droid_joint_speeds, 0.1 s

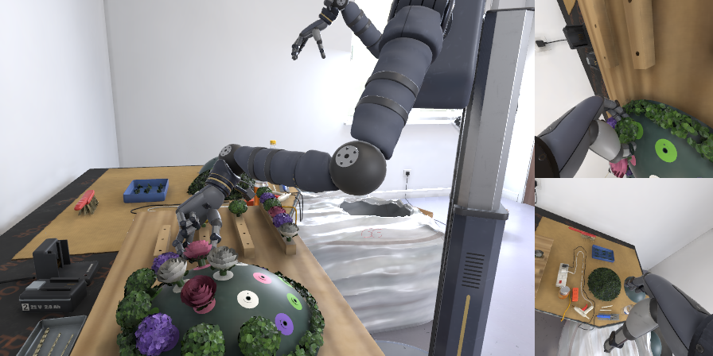R joints 68 77 -28 114 81 -98 30, 456 -393 603, 0 0 -100, 100 0 0, 96, tips 15 -12 123, 21 106 124, 4 106 125, -13 107 122, -28 104 102. L joints 12 34 -26 91 -10 -94 5, 438 445 153, -44 72 -54, -88 -20 44, 40, tips 14 -18 124, 24 -73 125, 6 -73 125, -10 -42 56, -22 -41 51. Torso joints 837. Base. Camera 71 1004 471, 36 -90 -24, -93 -37 1

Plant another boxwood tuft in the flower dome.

[0.00, 0.00, 0.00, -0.01, 0.00, 0.00, 0.00, 0.00, 0.000, 0.000, 0.000, 0.000, 0.000, 0.000, 0.000, 0.000, 0.000, 0.000, 0.000, 0.000, 0.000, 0.000, 0.000, 0.13, -0.05, -0.03, 0.03, -0.01, -0.14, -0.07, 0.52, -0.001, 0.018, 0.000, 0.000, -0.017, 0.001, 0.000, -0.018, 0.001, 0.000, 0.000, 0.000, 0.000, 0.000, 0.000, 0.000, 0.000, 0.000, 0.00]
